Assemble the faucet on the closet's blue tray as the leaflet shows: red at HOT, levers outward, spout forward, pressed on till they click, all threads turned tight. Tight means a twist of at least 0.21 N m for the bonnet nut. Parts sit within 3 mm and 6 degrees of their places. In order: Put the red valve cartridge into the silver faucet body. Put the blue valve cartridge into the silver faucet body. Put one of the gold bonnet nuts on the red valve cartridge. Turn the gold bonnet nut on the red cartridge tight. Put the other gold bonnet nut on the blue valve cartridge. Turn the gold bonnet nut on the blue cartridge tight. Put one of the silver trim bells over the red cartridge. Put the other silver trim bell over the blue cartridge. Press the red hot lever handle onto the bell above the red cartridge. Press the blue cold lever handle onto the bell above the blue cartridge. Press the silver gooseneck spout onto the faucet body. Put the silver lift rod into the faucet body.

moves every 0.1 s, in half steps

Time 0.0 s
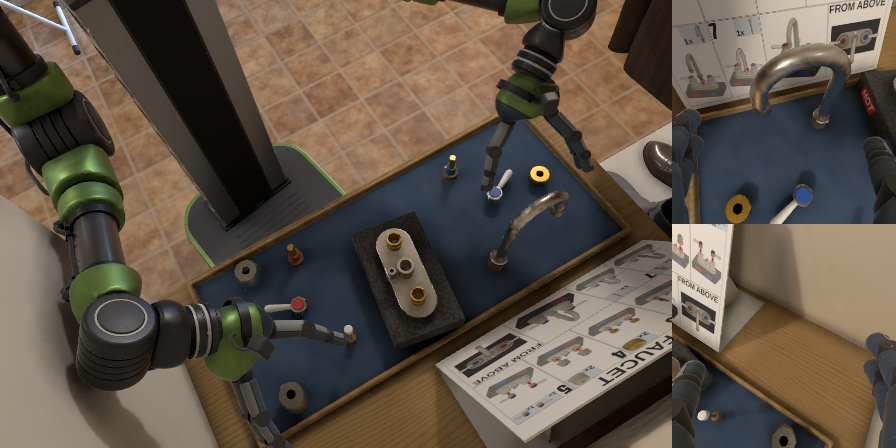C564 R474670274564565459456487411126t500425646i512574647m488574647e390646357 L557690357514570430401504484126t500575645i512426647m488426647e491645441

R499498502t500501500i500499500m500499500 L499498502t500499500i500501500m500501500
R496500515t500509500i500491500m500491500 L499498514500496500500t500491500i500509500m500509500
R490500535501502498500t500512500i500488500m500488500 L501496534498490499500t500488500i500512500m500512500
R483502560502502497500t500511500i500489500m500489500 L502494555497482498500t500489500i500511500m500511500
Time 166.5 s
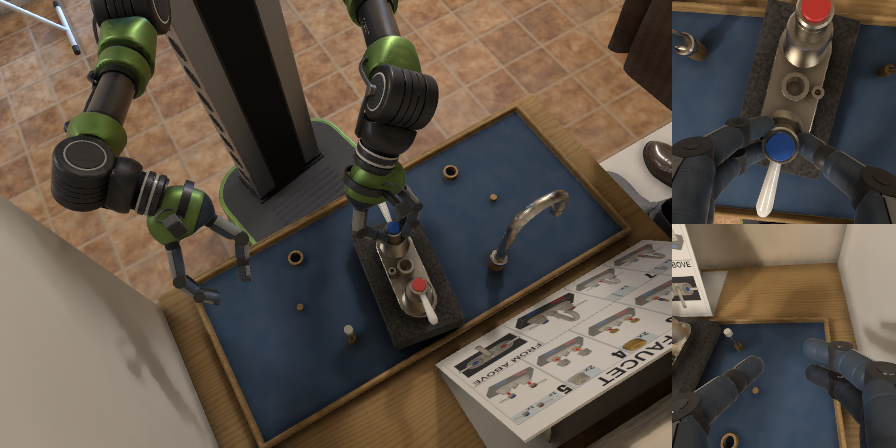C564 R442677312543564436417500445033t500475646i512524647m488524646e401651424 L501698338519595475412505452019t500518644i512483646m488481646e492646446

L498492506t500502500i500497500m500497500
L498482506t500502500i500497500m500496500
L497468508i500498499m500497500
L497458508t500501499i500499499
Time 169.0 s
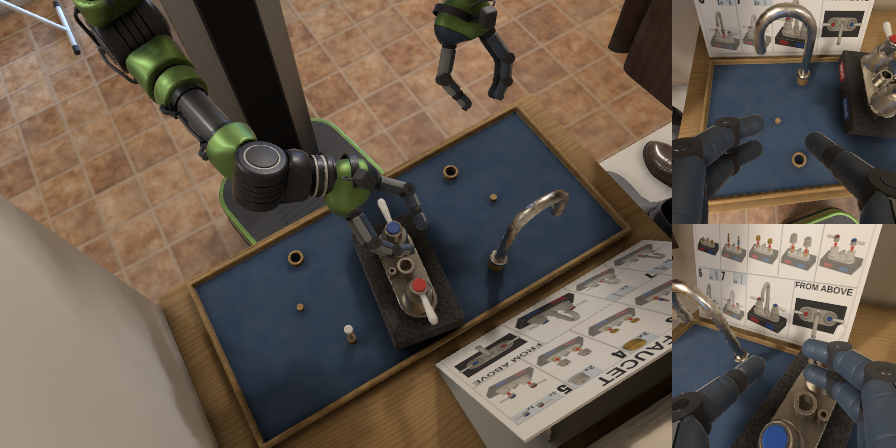C564 R511686331574546451445501417030t500476645i512523646m488523647e403652409 L540678388524570433406500466033t500526646i512476647m488476646e479652488

R654548547495488493500 L563496582483486492500
R629552540497492498500 L539498551
R598550531499496502500 L520498526497494498500
R556534519
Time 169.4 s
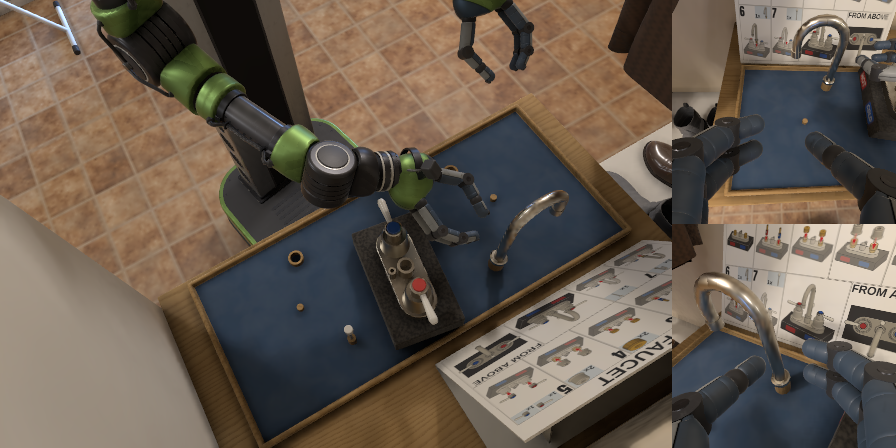C564 R533694338578543454449500414030t500476645i512523646m488523647e414651400 L549677399530564430408500461033t500526646i512476647m488476646e474651488

R527518511
hold
R500500503
hold
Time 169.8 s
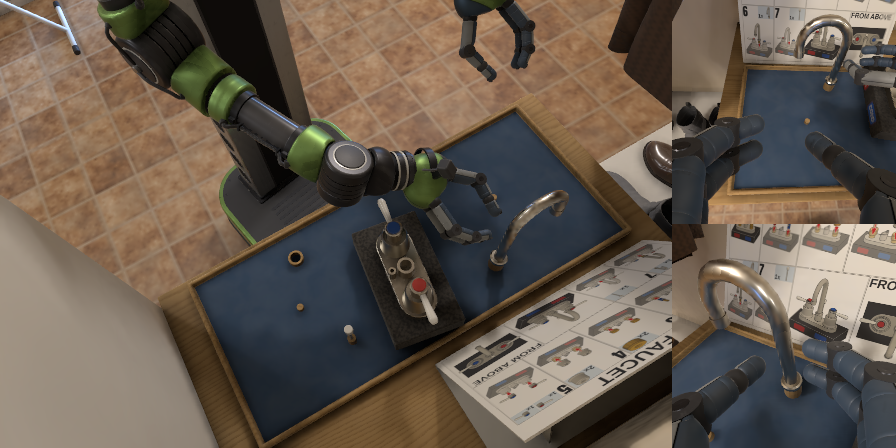C564 R537696339577544454449500414030t500476645i512523646m488523647e417650399 L549677399531564430408500460033t500526646i512476647m488476646e474651488

L497500500
hold
hold
R498498499 L497500500
hold
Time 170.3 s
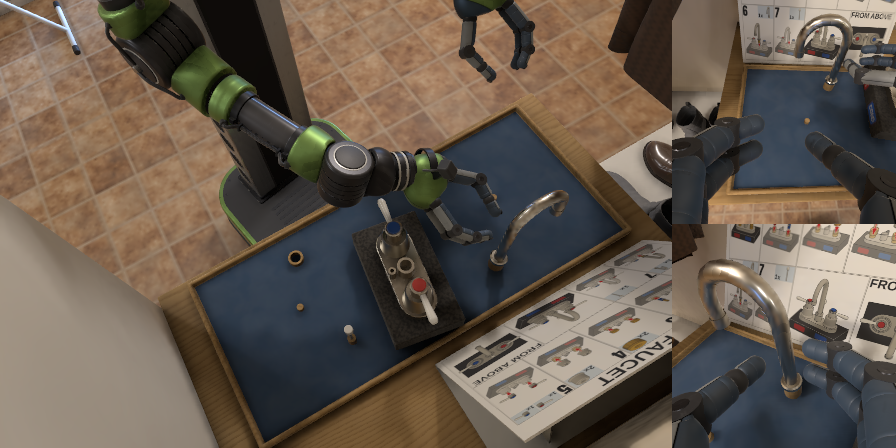C564 R537696339577544454449500414030t500476645i512523646m488523647e417650399 L549677399531564430408500460033t500526646i512476647m488476646e473651488

hold
R508510493
R520520488
R529528482
